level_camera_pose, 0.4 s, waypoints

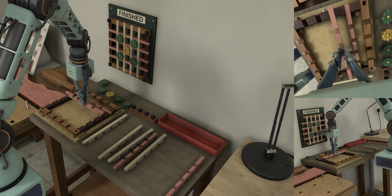R -235 666 983, 1 100 0, 63 -1 77, 11. Base. Camera 725, 3 55 84, 100 -5 0
R441666496501600500563499577011 B500500500

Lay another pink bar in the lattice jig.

R441668496501600499563500577006
